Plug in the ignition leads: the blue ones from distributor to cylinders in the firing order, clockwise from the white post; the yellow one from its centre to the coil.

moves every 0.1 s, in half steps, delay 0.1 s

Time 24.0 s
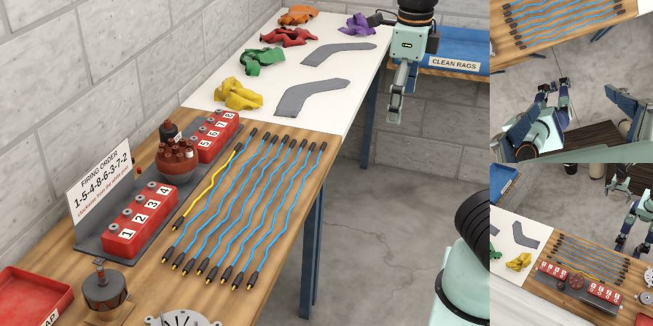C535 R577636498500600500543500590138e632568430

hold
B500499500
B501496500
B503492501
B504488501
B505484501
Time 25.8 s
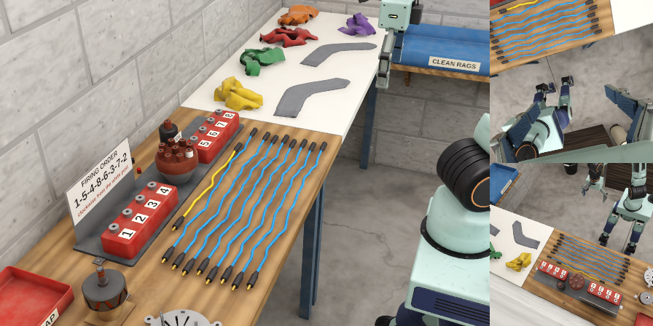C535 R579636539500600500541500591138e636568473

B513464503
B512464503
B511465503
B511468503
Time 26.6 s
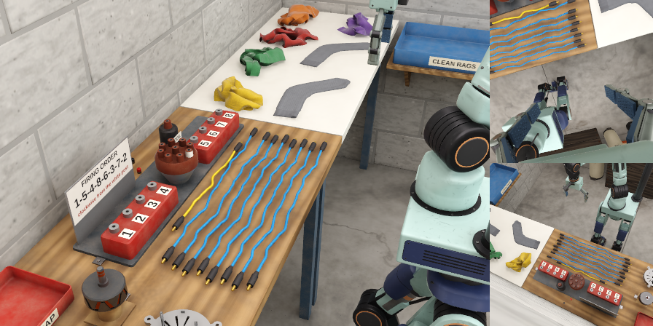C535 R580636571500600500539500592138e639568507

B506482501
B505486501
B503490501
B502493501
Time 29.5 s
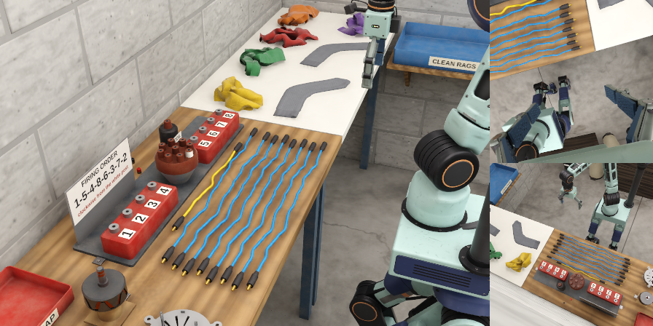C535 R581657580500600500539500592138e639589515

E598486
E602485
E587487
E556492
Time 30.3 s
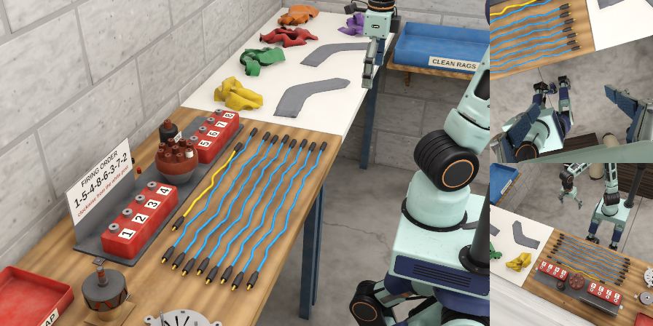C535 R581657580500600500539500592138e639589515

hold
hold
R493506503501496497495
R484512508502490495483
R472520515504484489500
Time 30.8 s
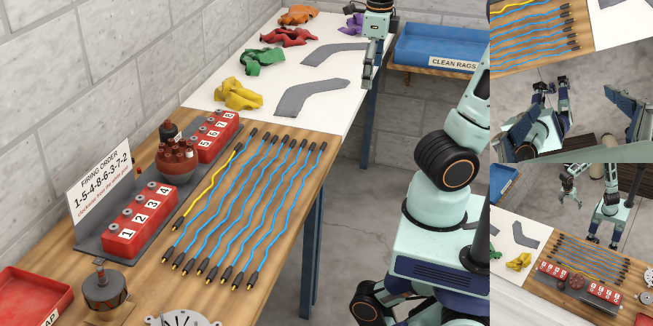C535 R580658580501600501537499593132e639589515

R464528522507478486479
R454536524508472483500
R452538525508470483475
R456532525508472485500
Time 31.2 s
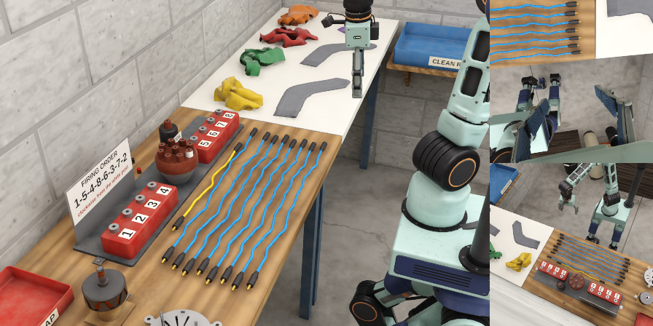C535 R570666586514599507516491598100e620584517

R462526522507476488500e451496514
R464524522508478489485e486508546
R458532524507474488500
R452538525508472483476
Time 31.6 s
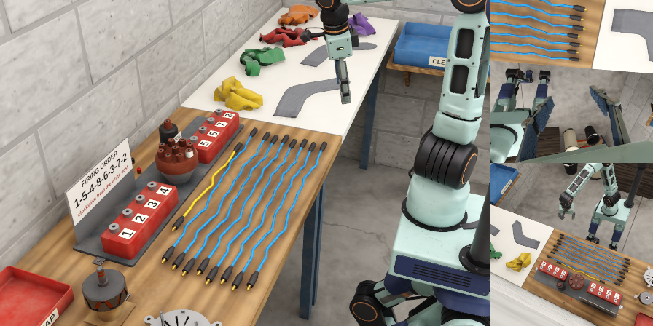C535 R563671590521597514499486599080e614585522

R448538527509470482500
R447538527509468482477
R448536527509468482500
R448538527508468483481
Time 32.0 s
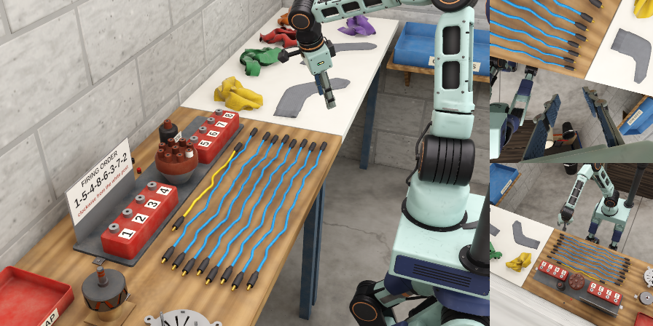C535 R552680596530592525474482595050e608591540

R447538527508470483500
R444538531509470482494
R440536533509468482500
R437538534509468482500
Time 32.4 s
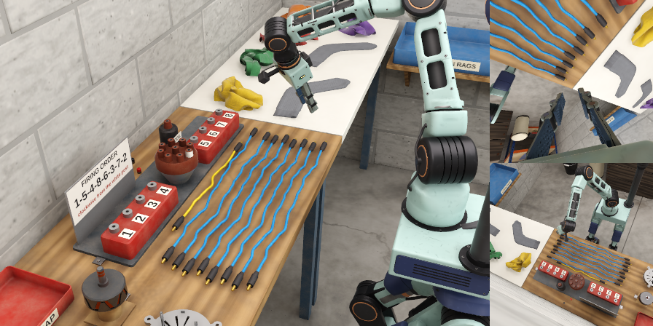C535 R540688603535586538451482585034e597599553

R435538535508468483500
R435538535508468483500e436542524
R435538535509468482500
R432538534510468484500
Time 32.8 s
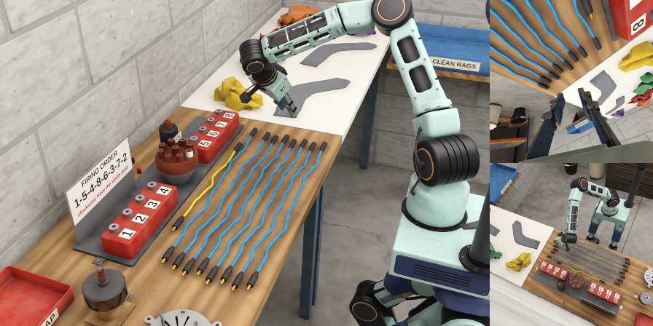C535 R524697612536577553428487568034e579612562

R433538536508468485500e449558528
R435538535508470483500e456560528
R439540535508470483500e457560522
R445540528508472485500e466558521
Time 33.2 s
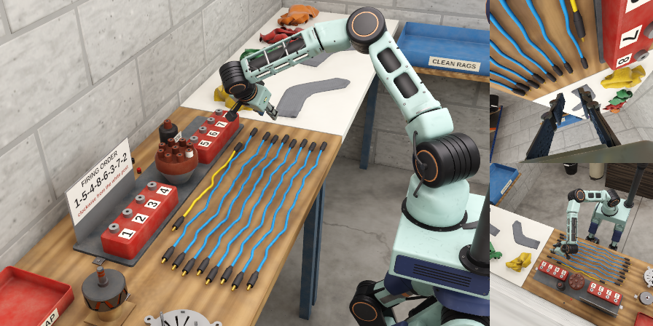C535 R511705618533570563414494551034e570622566

R464540522506478488500e478544515
R478538515505482491500e486530509
R490528507503488496500e498520510
R498518501502494499500e503516512
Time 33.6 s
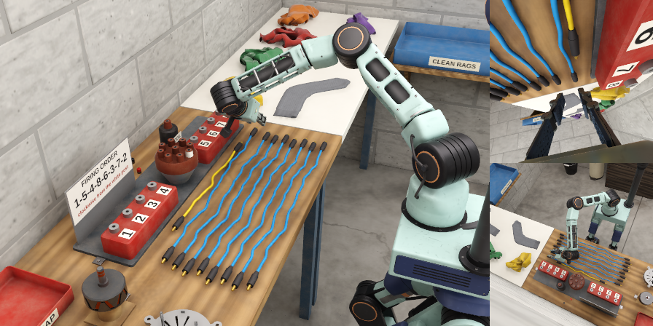C535 R503714623529564571407500537034e563633570

hold
R500504500
hold
hold
R492514519500500500492
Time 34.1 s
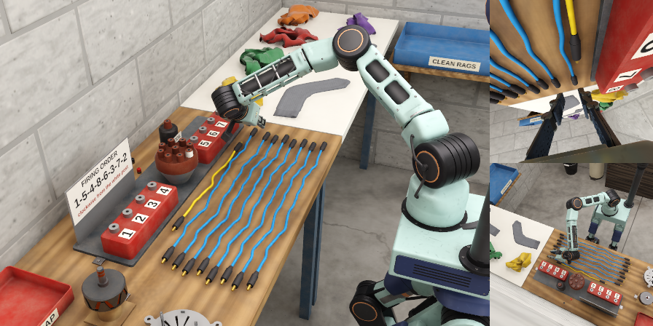C535 R503715623528564571407500536034e564634571

R484526536
R487534528
R495528509
R500528500
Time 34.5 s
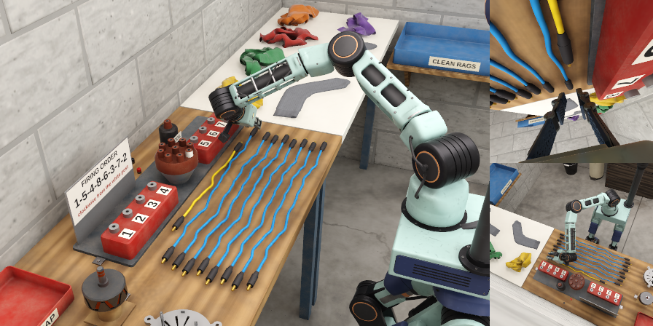C535 R501720628528564571407501537026e561639572

R500528500
R500522500
R500512500
hold
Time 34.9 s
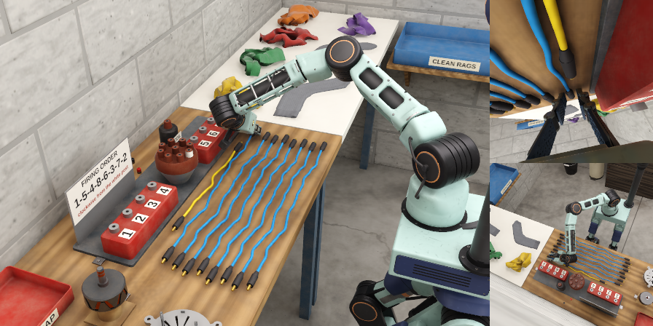C535 R501725628528564572407500536026e560642572

hold
R500506500498500501490
R500506500498500501490
R500506500498500501490
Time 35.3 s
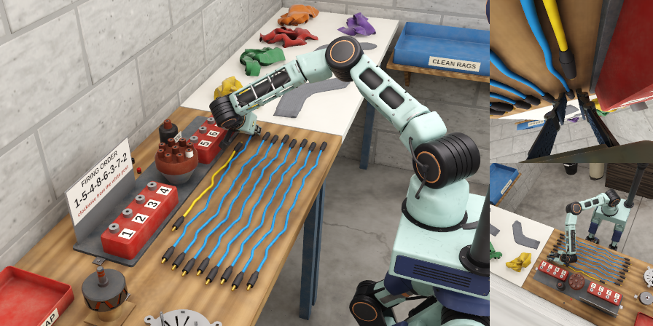C535 R501725628528564572407500536016e560642572

R497504499498500501484
hold
hold
hold
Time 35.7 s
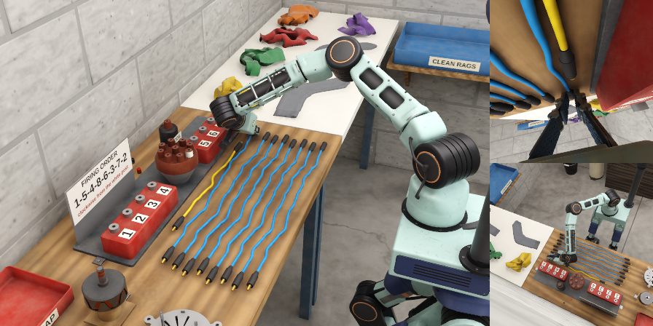C535 R501725628528564572407500537014e560642572

hold
hold
hold
R497496499497502504500
R497484499495506509500
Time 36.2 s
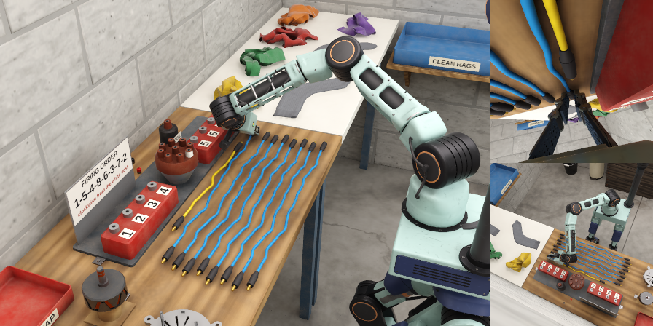C535 R501725628528564571407499537013e560642572

R500464500492512515500
R502450499491518522500
R498450496490520525500
R494458492488522526500
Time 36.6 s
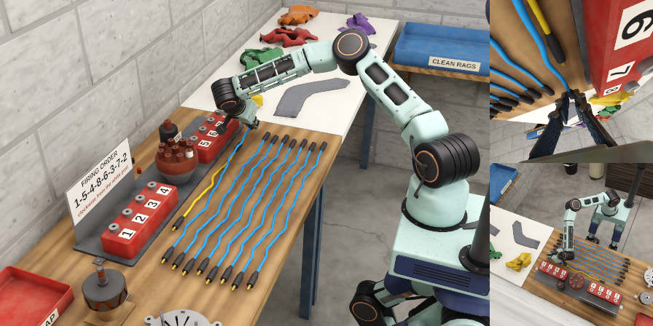C535 R501717627526572565412490546013e564638573

R490470489487522528500
R487478486489522527500
R484484485489522527500
R483486484487522528500
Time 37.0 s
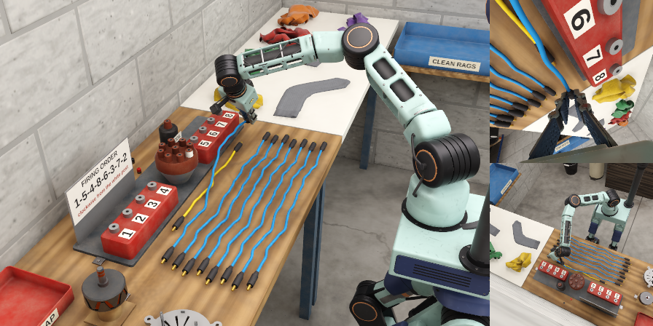C535 R499711625519582554425477562013e569635574

R486486484487522528500
R485486483487522528500
R483488484486522527500
R483486484486522527500
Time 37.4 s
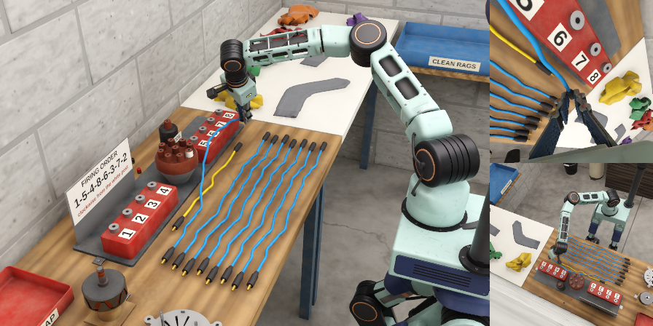C535 R495708621509590543442470576013e574634575

R483486484489522527500
R485486483489522527500
R483486482487520528500
R484486485487520528500
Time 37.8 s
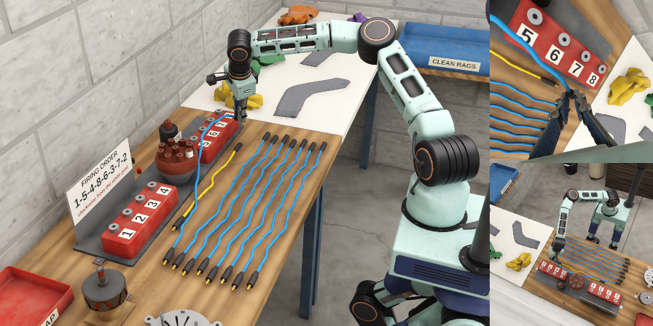C535 R491705617494594533465467588013e581632577

R484486485487522528500
R483486484487522528500
R485486483487522528500
R486484484487522528500
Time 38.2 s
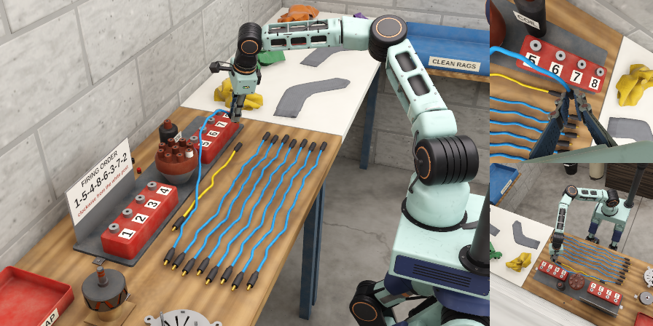C535 R488702614481594527485470594013e586632579

R483484484487522528500
R483486484486520527500
R483486484487520528500
R484486485487522528500
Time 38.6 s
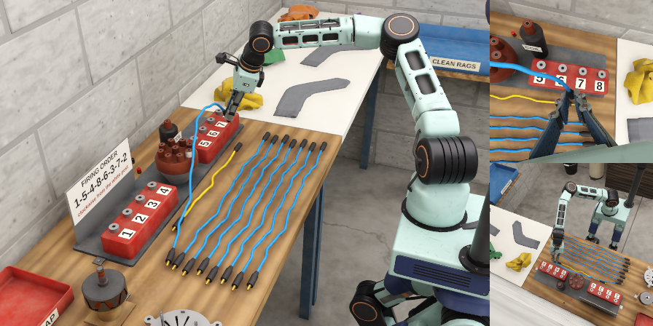C535 R484699611465591522506478597013e594632580

R484484485487522528500
R482486486487522528500
R475488490488520526500
R466490498489518523500
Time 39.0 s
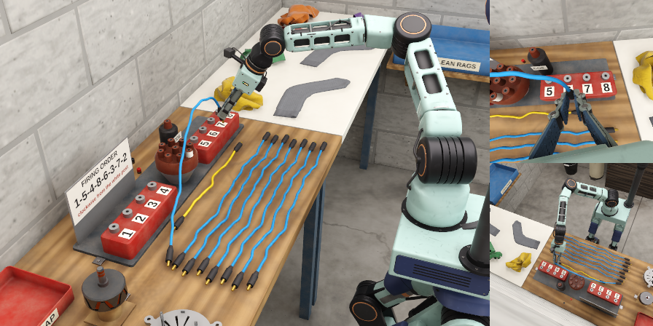C535 R481696607450584522526491596013e601631581

R451498508491516522500e485520509
R444506518492512517500e470528512
R451514519494508512500e468524508
R465516514497506508500e476518505
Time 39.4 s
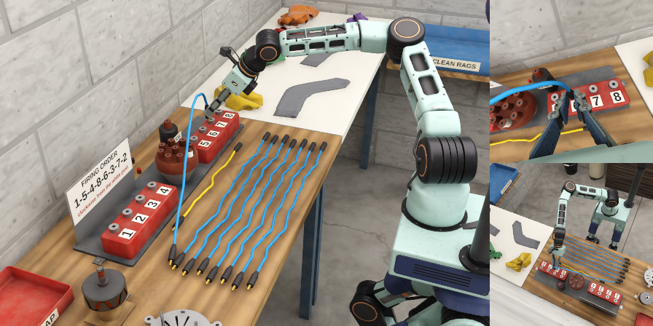C535 R470696610441578522536502593013e599635582

R484512508e488512503
R495510503
R500506500
hold
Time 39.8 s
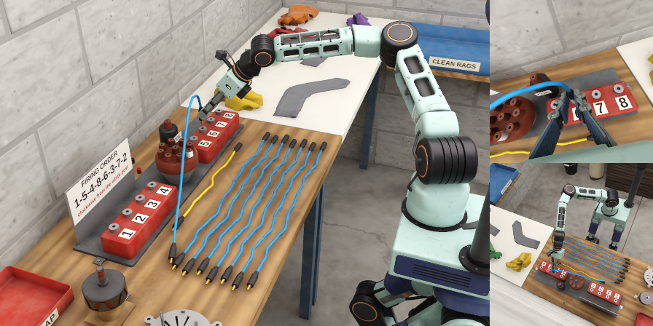C535 R467698611440576523538503592013e595638583

hold
hold
hold
hold
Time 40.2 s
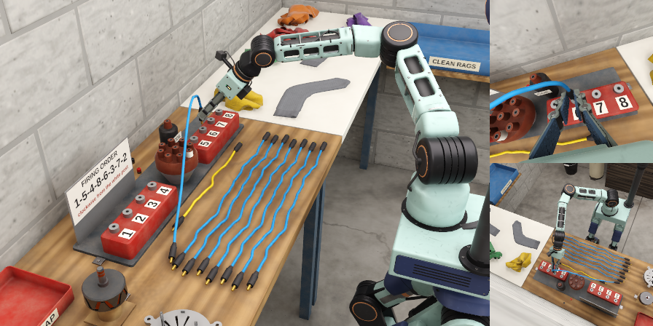C535 R467698611440576523538503592013e595638583

hold
hold
R500506500
R501514502502500499500
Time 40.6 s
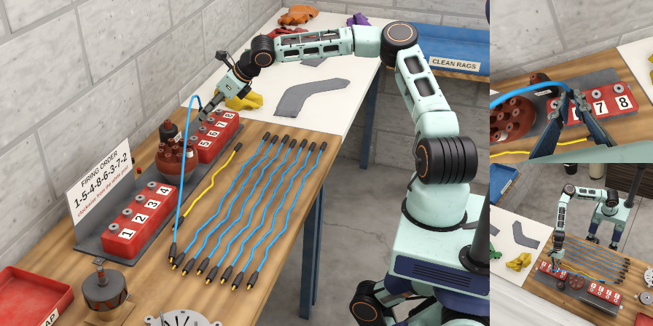C535 R467698611440576523538503592013e595638583

R501518502
R500516500
R500516500
R500518500
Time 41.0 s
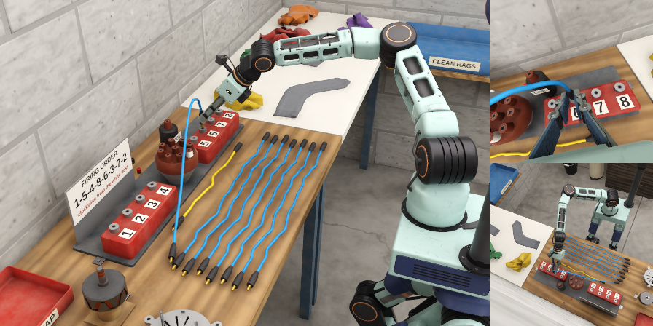C535 R467703611440577523538502592013e595639584

R500522500
R500528500498500496500
R500538500
R502548499497500493500
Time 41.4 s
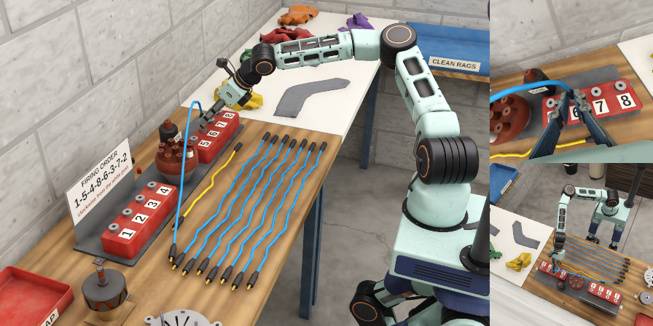C535 R467705611440576524538502592013e594640584

R502554499496500491500
R502564499492500488500
R502564499
R502554499
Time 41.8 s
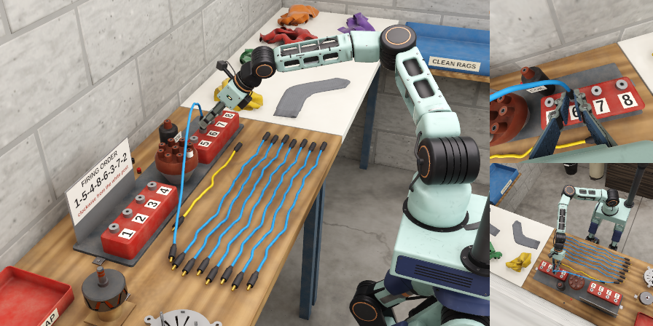C535 R467706611439576524538502593014e594640584

R502542499496502491500
R500528500497502493500
R500514500497500495500
R498502501499500498500
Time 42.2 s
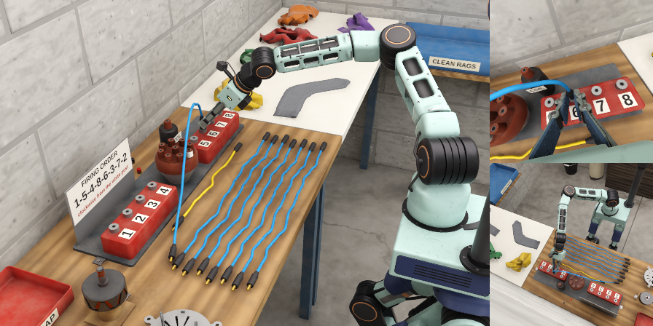C535 R467706611440576524538501592013e594640584

R498498501
hold
hold
R498498501500500500510
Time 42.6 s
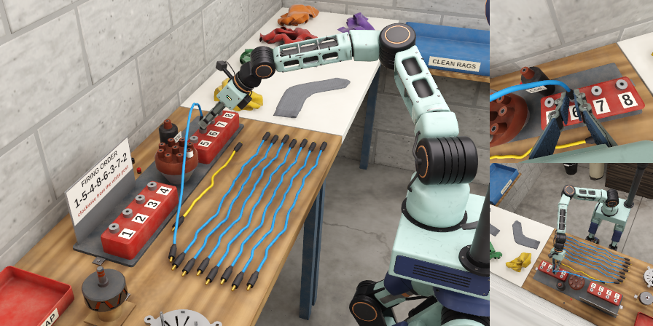C535 R467706611440576524538501592013e594639584

hold
hold
hold
R507500497
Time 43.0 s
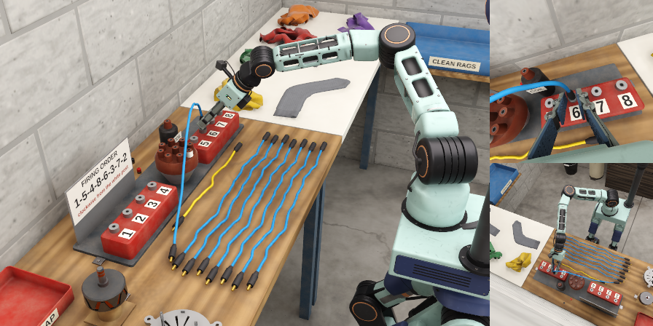C535 R467706611440576524538501592024e594639584

R521498492497502499500
R532492483494504496500
R543490469488508494500
R540490454484510490500
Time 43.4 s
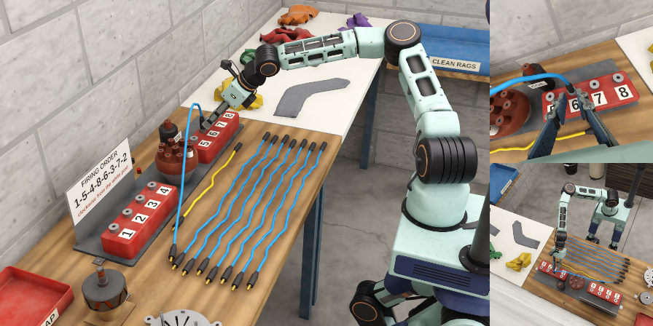C535 R473704607442579523542504591024e599635583

R526490443479514488500e498482492
R510494433475516485500
R501494427474518483500
R496494427474518481500
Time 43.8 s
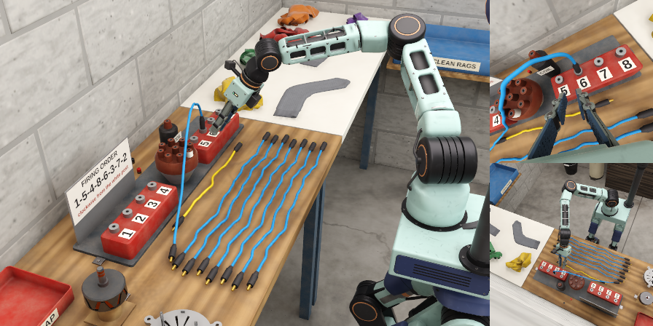C535 R476702593453587515553515584024e596631580

R496496427472518482500
R496496427473518484500
R495494429473520484500
R495494429473518484500
